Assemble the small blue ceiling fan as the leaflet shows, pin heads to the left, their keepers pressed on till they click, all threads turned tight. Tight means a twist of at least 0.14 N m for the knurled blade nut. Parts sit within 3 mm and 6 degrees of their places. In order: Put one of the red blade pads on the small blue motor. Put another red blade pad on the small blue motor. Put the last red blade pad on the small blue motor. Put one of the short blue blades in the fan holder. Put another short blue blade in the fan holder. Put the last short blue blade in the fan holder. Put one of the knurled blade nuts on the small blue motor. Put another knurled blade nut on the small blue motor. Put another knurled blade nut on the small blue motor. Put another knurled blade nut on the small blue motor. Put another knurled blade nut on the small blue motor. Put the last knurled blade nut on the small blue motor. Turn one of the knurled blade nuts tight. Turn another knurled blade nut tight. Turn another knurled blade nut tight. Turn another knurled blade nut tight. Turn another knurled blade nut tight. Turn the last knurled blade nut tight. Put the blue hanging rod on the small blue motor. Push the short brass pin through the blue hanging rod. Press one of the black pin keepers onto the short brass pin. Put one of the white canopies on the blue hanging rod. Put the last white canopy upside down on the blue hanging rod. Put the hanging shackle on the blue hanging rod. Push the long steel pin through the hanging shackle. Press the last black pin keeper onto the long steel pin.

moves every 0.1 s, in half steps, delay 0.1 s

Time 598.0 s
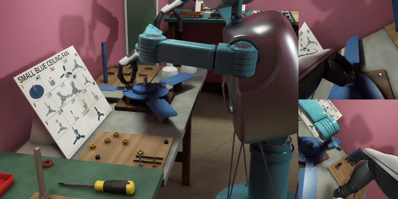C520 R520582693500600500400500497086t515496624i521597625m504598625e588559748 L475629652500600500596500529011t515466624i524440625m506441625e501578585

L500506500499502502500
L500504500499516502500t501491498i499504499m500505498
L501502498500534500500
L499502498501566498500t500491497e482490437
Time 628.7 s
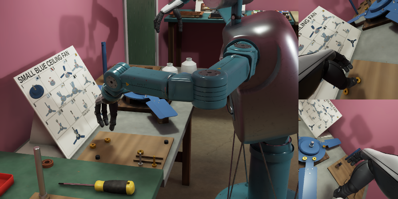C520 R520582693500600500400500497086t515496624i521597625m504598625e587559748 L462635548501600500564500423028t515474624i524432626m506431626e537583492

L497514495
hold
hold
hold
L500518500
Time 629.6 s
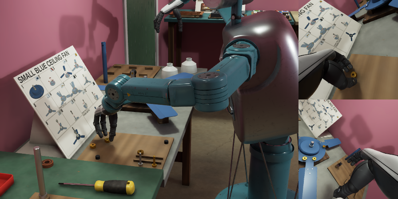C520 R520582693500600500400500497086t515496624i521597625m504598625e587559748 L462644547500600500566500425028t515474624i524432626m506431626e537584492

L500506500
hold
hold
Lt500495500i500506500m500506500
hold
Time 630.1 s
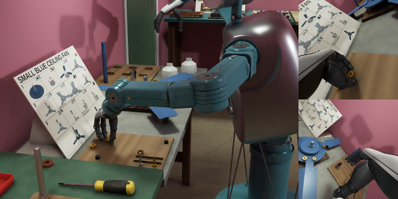C520 R520582693500600500400500497086t515496624i521597625m504598625e587559748 L462644547500600500566500425026t515474624i524433626m506433626e537585492

Lt500495500i500506500m500506500
Lt500496500i500506500m500506500
Lt500496500i500507500m500506500
Lt500496500i500507499m500506499
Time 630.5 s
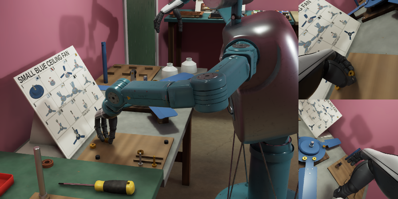C520 R520582693500600500400500497086t515496624i521597625m504598625e587559748 L462644547500600500566500425014t516469625i524440626m506441626e537584492

Lt500498499i499504499m500502499
Lt500492498i499504498m500503498
Lt501487496i498506498m500504498
Lt501486495i498507497m500505497
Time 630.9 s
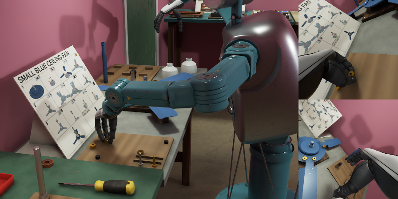C520 R520582693500600500400500497086t515496624i521597625m504598625e587559748 L462644547500600500566500425012t515468624i524442626m507442625e537585492

L500500500t501486496i498508498m499506498
L500498500m499507497
L500492500i499508497
L500486500
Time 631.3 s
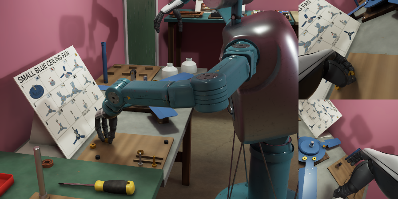C520 R520582693500600500400500497086t515496624i521597625m504598625e587559748 L462644547500600500566500425011t515467624i524442626m506442625e537584492

L500482500
L500480500
L500480500
L500482500
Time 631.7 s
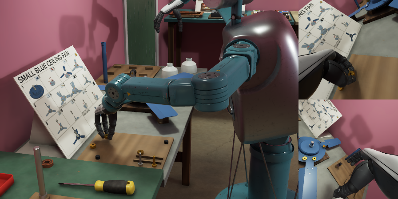C520 R520582693500600500400500497086t515496624i521597625m504598625e587559748 L462640547500600500566500425010t515468624i525442625m506442625e537584492

L498488499
hold
L500500500
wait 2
L502484515500496500500
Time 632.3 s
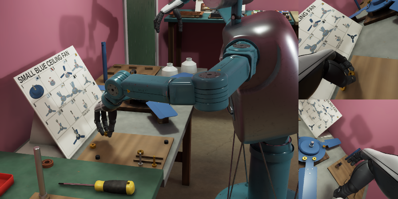C520 R520582693500600500400500497086t515496624i521597625m504598625e587559748 L462638547500600500566500425010t515468624i525442625m506442625e537584492

L503468534500492500500
L508452556500486500500e480484511
L510444573500480500500e473478516
L512444588500476500500t502486496i498507498m500506498
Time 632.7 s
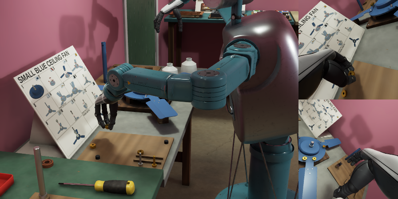C520 R520582693500600500400500497086t515496624i521597625m504598625e587559748 L463631556500600500571500430010t515468624i525442625m506442625e534581494

L511452598500474500500
L512466604502472501500
L515480607502470499500
L514492609501468498500
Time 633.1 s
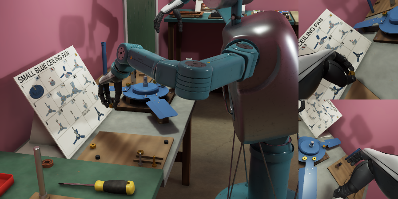C520 R520582693500600500400500497086t515496624i521597625m504598625e587559748 L465621580500600500585500448010t515467624i524442626m506442626e522577503

L514496611500468500500e425476588
L513500613502470501500e431472597
L516500612502470501500
L514502609500470500500
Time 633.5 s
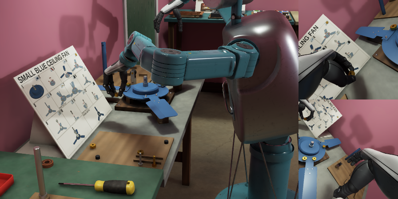C520 R520582693500600500400500497086t515496624i521597625m504598625e588559748 L468621601500600500594500466010t515467624i524442626m506442626e506572524

L514504611500470500500
L514506611500470500500e463490633
L514508609502470501500e477492635
L512510603502472501500e489498627
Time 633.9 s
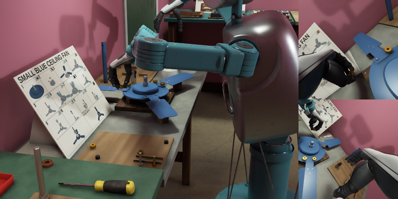C520 R520582693500600500400500497086t515496624i521597625m504598625e587559748 L470622625501600500599499487010t515467624i524442626m506442626e498570551

L511512590499476502500
L509522558499484502500
L505526528502492501500
L500516506
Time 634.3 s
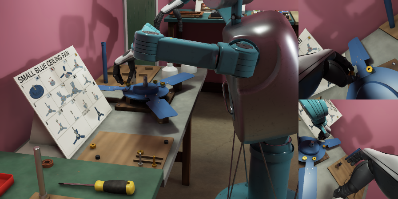C520 R520582693500600500400500497086t515496624i521597625m504598625e587559748 L472626641500600500600500503010t515467624i524442626m506442626e497572568

L500506500
hold
hold
L500506500
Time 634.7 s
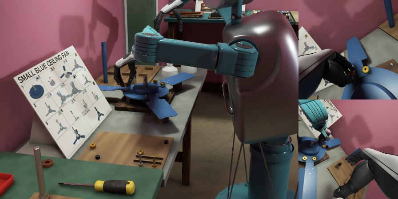C520 R520582693500600500400500497086t515496624i521597625m504598625e587559748 L472627641500600501600500503010t515467624i524442626m506442626e497573568

L498512499
L498512499
L500508500
L500508500
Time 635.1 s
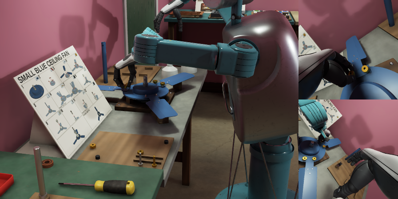C520 R520582693500600500400500497086t515496624i521597625m504598625e587559748 L472629641500600501600500503010t515467624i524442626m506442626e497574568

L500508500498502499500
L500506500498516499500
L500502500500536500500
L500500500500568500500e497498441
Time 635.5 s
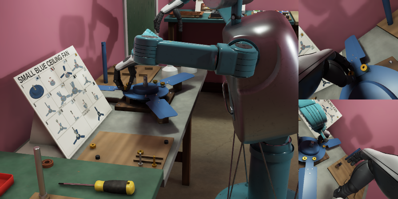C520 R520582693500600500400500497086t515496624i521597625m504598625e587559748 L472630641500600500600500491010t516467624i524442626m506442626e497575565

L500500500500596500500
L500500500500604500500
L500500500502600499500e503502441
L500500500502594499500
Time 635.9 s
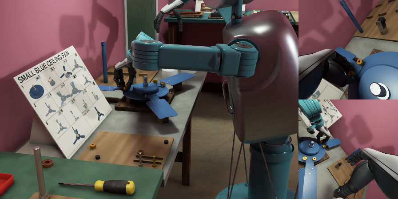C520 R520582693500600500400500497086t515496624i521597625m504598625e588559748 L472631641500600499575499434010t516467624i524442626m506442626e497575551

L500500500502588501500
L500500500500586500500
L500500500500586500500e495528517
L500500500500588500500
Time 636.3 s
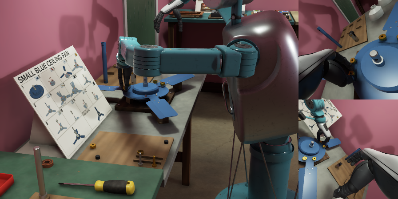C520 R520582693500600500400500497086t515496624i521597625m504598625e587559748 L472630641500600500520500402010t516467624i524442626m506442626e497580550

L500500500500594500500
L498500499499604502500e500522587
L500500500501602502500
L500500500500586500500
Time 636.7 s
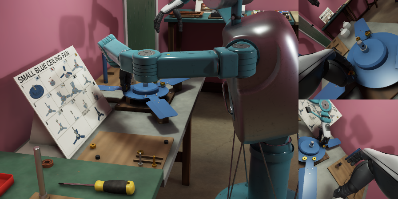C520 R520582693500600500400500497086t515496624i521597625m504598625e587559748 L472630641500600500451500413010t517467624i524441626m506442626e497585566

L498500499500574500500
L500500500499564502500
L500500500499538504500
L500500500497514503500
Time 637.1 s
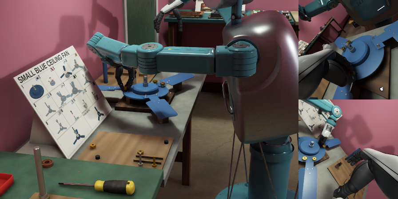C520 R520582693500600500400500497086t515496624i521597625m504598625e587559748 L472630641501600501415502448010t517467624i524442626m506443626e501584586

hold
hold
Lt499490497i498506498m500504498
Lt500497499i499502499m500501499
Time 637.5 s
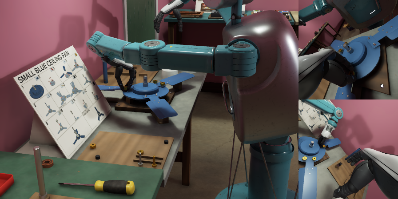C520 R520582693500600500400500497086t515496624i521597625m504598625e587559748 L472630641500600500413500450011t516468624i524441626m506442626e501584587

Lt500501500i500499500m500499500
Lt500501500m500499500
Lt500502500i500499500m500498500
Lt500502500i500498500m500498500
Lt500505500i500493500m500493500
Lt499506500i500490499m500489499
Lt499504500i500494499m500492499
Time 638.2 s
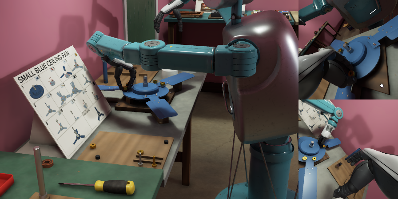C520 R520582693500600500400500497086t515496624i521597625m504598625e587559748 L472630641500600500413500450025t516474625i524433626m506434625e501584587

Lt499501500m500497500
L500498500
L499482496500498500500i500501500
L497466487500492500500
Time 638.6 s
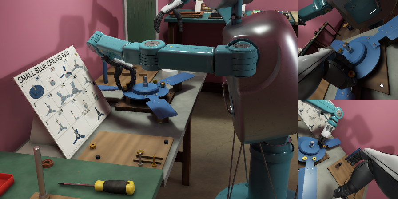C520 R520582693500600500400500497086t515496624i521597625m504598625e587559748 L472629641500600500414500450029t515475625i524431625m506431625e501583586

L490468460500478500500e476486419
L485480432501464498500
L480486410501452498500
L479488399501444498500
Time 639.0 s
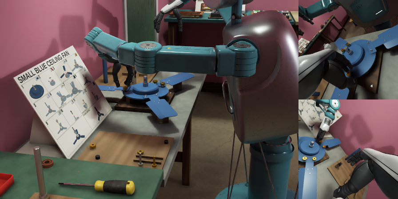C520 R520582693500600500400500497086t515496624i521597625m504598625e588559748 L469624628500600500428499430028t515475625i524432625m506431625e496582563

L479490391501442498500e511500350
L478494389500440500500e522496361
L475496390500440500500e536498371
L475500390502440499500e543500383
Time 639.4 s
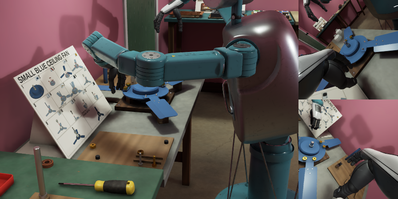C520 R520582693500600500400500497086t515496624i521597625m504598625e588559748 L464622605500600500465499406028t515475625i524432625m506431625e501582533

L475500390501440498500
L477500391500440500500
L477500391500440500500
L478502389500440500500
